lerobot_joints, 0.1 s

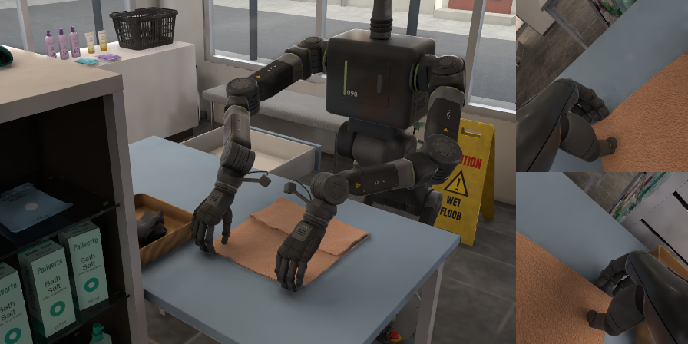R joints 80 10 -94 50 54 -51 53, 682 -64 816, 0 0 -100, 100 2 0, 36, tips 15 19 124, 21 71 125, 4 70 125, -13 70 122, -28 71 109. L joints 67 21 -64 56 44 -56 30, 682 167 817, 0 0 -100, -100 9 0, 33, tips 15 -21 125, 21 -68 126, 4 -69 126, -13 -70 122, -28 -74 110. Torso joints 279. Base. Camera 1556 760 1557, -71 -57 -41, -62 78 0
{"right_j1.pos": 79.8, "right_j2.pos": 9.8, "right_j3.pos": -93.9, "right_j4.pos": 49.5, "right_j5.pos": 54.4, "right_j6.pos": -50.9, "right_j7.pos": 53.4, "right_grip.pos": 38, "right_thumb_x.pos": 14.5, "right_thumb_y.pos": 19.2, "right_thumb_z.pos": 124.2, "right_index_x.pos": 21.1, "right_index_y.pos": 71.0, "right_index_z.pos": 125.2, "right_middle_x.pos": 4.2, "right_middle_y.pos": 70.3, "right_middle_z.pos": 125.2, "right_ring_x.pos": -12.9, "right_ring_y.pos": 69.5, "right_ring_z.pos": 121.9, "right_little_x.pos": -27.8, "right_little_y.pos": 70.8, "right_little_z.pos": 108.8, "left_j1.pos": 66.9, "left_j2.pos": 21.4, "left_j3.pos": -64.1, "left_j4.pos": 56.4, "left_j5.pos": 43.8, "left_j6.pos": -56.0, "left_j7.pos": 30.2, "left_grip.pos": 34, "left_thumb_x.pos": 14.7, "left_thumb_y.pos": -20.5, "left_thumb_z.pos": 124.8, "left_index_x.pos": 20.9, "left_index_y.pos": -68.3, "left_index_z.pos": 125.9, "left_middle_x.pos": 4.0, "left_middle_y.pos": -69.0, "left_middle_z.pos": 125.6, "left_ring_x.pos": -12.6, "left_ring_y.pos": -70.5, "left_ring_z.pos": 121.8, "left_little_x.pos": -27.9, "left_little_y.pos": -74.4, "left_little_z.pos": 109.6, "t1.pos": 278.7, "forward.pos": 0.0, "left.pos": 0.0, "turn_left.pos": 0.0}

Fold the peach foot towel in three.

{"right_j1.pos": 79.6, "right_j2.pos": 9.7, "right_j3.pos": -94.0, "right_j4.pos": 49.2, "right_j5.pos": 54.1, "right_j6.pos": -50.6, "right_j7.pos": 53.6, "right_grip.pos": 18, "right_thumb_x.pos": 14.7, "right_thumb_y.pos": 23.1, "right_thumb_z.pos": 124.2, "right_index_x.pos": 21.1, "right_index_y.pos": 67.8, "right_index_z.pos": 125.1, "right_middle_x.pos": 4.2, "right_middle_y.pos": 65.3, "right_middle_z.pos": 125.2, "right_ring_x.pos": -12.9, "right_ring_y.pos": 63.6, "right_ring_z.pos": 121.9, "right_little_x.pos": -27.8, "right_little_y.pos": 65.8, "right_little_z.pos": 108.8, "left_j1.pos": 66.6, "left_j2.pos": 21.3, "left_j3.pos": -64.1, "left_j4.pos": 56.2, "left_j5.pos": 43.6, "left_j6.pos": -55.5, "left_j7.pos": 30.2, "left_grip.pos": 23, "left_thumb_x.pos": 14.7, "left_thumb_y.pos": -26.5, "left_thumb_z.pos": 124.8, "left_index_x.pos": 20.9, "left_index_y.pos": -61.3, "left_index_z.pos": 125.9, "left_middle_x.pos": 4.0, "left_middle_y.pos": -63.0, "left_middle_z.pos": 125.6, "left_ring_x.pos": -12.6, "left_ring_y.pos": -65.5, "left_ring_z.pos": 121.8, "left_little_x.pos": -27.9, "left_little_y.pos": -70.4, "left_little_z.pos": 109.6, "t1.pos": 278.3, "forward.pos": -0.1, "left.pos": 0.1, "turn_left.pos": 0.0}
